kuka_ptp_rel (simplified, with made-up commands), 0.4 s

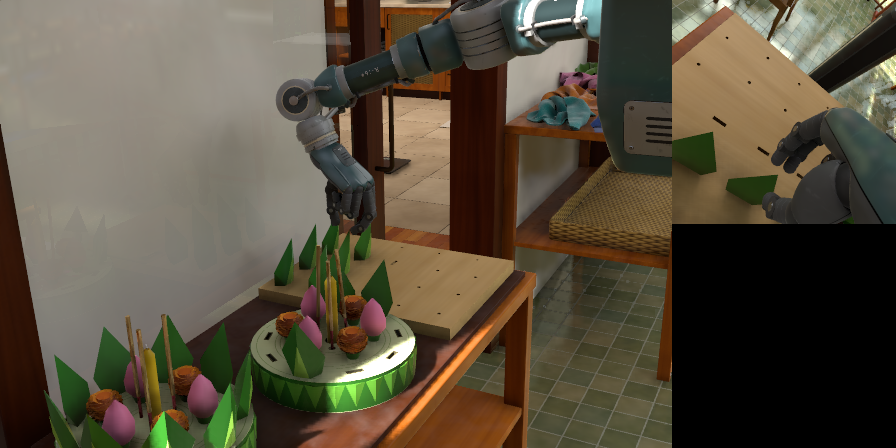R joints 80 26 -104 48 -74 96 20, 590 -224 126, 17 0 -99, -99 0 -17, 26, tips 15 27 124, 23 67 125, 7 68 125, -10 40 66, -21 39 60. Torso joints 821. Base. Camera -67 937 601, 47 -81 -34, -87 -49 -4

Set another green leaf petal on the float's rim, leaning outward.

PTP_REL {A1 -3.61, A2 -2.81, A3 -0.24, A4 -5.84, A5 -0.68, A6 -2.29, A7 -3.02}
GRIP(5.4)
SET_thumb({thumb_x 1.0, thumb_y 10.4, thumb_z -2.9})
SET_index({index_x -1.0, index_y -5.1, index_z -0.6})
SET_middle({middle_x -0.4, middle_y -5.1, middle_z -1.6})
SET_ring({ring_x -0.1, ring_y 0.0, ring_z -3.5})
SET_little({little_x 0.0, little_y -0.5, little_z -3.4})
